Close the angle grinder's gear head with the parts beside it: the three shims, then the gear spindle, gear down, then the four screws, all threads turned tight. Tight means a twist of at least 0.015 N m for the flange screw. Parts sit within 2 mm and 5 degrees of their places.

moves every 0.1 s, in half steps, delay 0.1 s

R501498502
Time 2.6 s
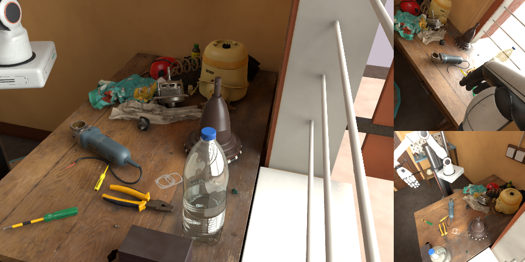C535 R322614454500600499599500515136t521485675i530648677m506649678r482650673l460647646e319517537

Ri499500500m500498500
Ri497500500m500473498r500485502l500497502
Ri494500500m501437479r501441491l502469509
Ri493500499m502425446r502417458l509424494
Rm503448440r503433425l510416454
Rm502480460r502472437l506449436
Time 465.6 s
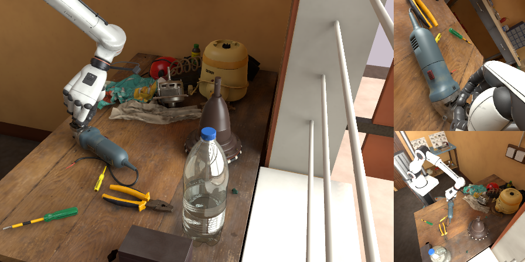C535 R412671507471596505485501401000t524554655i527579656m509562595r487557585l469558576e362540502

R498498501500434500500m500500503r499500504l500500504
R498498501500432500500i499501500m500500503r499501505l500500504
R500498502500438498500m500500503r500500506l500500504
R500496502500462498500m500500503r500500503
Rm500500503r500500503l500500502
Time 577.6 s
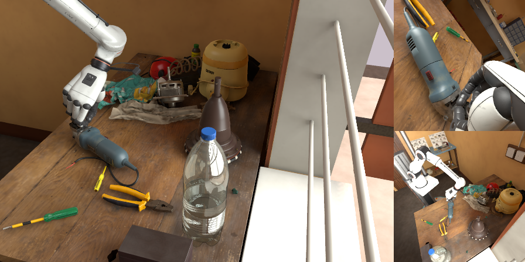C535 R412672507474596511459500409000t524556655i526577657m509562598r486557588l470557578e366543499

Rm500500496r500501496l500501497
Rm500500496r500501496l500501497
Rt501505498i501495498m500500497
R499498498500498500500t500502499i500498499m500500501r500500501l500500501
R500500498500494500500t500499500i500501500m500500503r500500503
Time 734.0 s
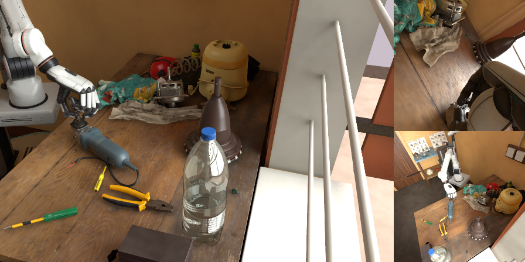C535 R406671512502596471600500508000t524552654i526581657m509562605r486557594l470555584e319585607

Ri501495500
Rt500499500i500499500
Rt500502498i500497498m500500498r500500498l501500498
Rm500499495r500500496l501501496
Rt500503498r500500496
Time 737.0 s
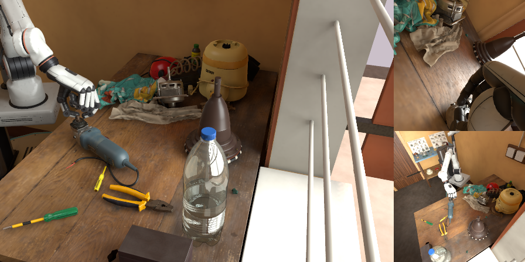C535 R406671512505595470598501519000t524553655i526581657m509562597r486557585l469557577e319585605

R498500500504442499500m500501505l500501504
R498500500504468499500m500500503r500500503l501500502
Rm500500503r500500503l501500502
Rm500500503r500500503
Rr500500503l500499502
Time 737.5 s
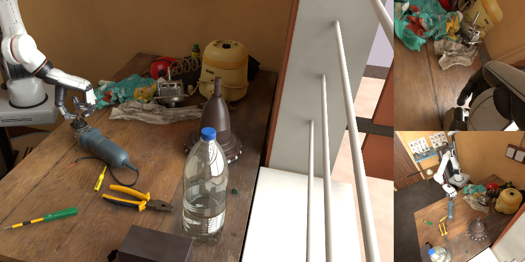C535 R407671512514596474590499545000t524553655i526581657m509562603r486557591l469557582e322587598

Rm500500502
Rt500502500i500497499m500500502l501499502
Rt500505500i501494499r500500501
R500500500500504502500
R502500500500526502500t500504500i501495500
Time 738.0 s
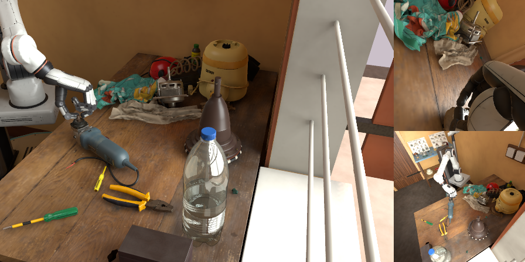C535 R406671512513596474590500543000t525556655i526578657m509562605r486557594l470556585e322587598

R501500502500552500500t500501499i500498499
R501500502498560500500t500503498i500497498m500500498r500500498l500500498
R501500502498558501500t501505496i501495496m500499495r500500496l501500496
R501498502496554501500t501506497r500500496
R501498502496548499500i501494497m500500495r500500496l501501496
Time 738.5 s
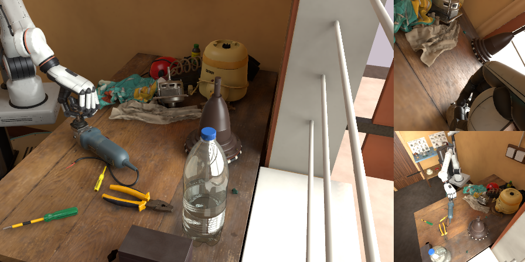C535 R406671512497596472600501492000t525555655i526577657m509561601r486557590l470556581e318585610

R501498502496542499500m500500495r500500496l501501496
R502498500498540500500m500500496r500500496
R502498500498528500500m500500496r500501496l500501497
Rm500500496r500501496l500501497
Rm500500496r500501496l500501497
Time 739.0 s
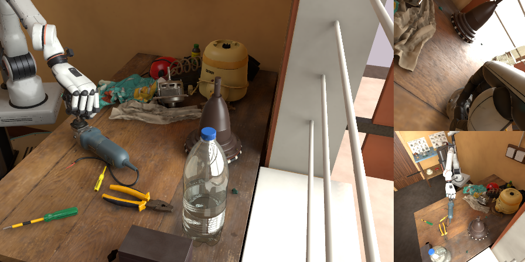C535 R406671512490596474593500464000t525555655i526577657m509562594r486557584l470558576e316584613

Rt501505498i501496498m500501496r499501497l500501497
Rt500503499i500498499m500501498
R500498502500498500500t500501499i500499499m500500501r500500501l500500501
R498498501500496500500t500499500i500501500m500499502
R498498501500484500500
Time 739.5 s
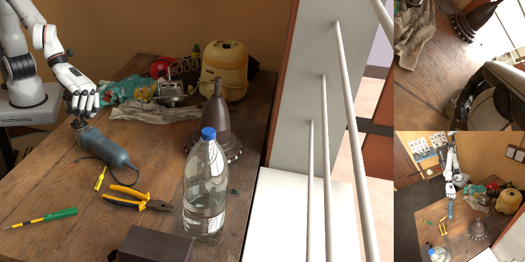C535 R406671512490596473594500466000t525555655i526577657m510562592r486558583l469558574e316584613

R498500501500468500500t500498500i500502500m500500501
R498500501500458500500i500503500m500500503r500499503l500499502
R498500501502454500500m500500507r500497504
R498500501502450499500m500500505r500500508l501497505
R498500500502446499500m499500503r500501506l501498505
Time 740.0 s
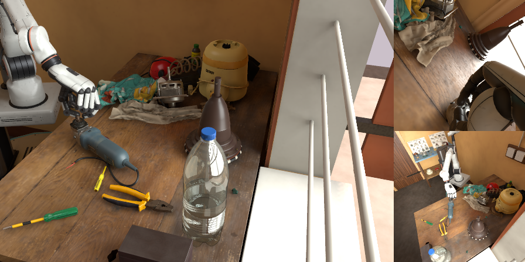C535 R406671512501595470600501504000t525553655i526581657m510562598r486556588l469556578e318585609

R496500499502438499500m499500503r500501505l501498504
R496500499502444499500l500500503
R498500500504468499500m500500503r499500502l500500503
R500500500504490501500m500500503
Rm500500503
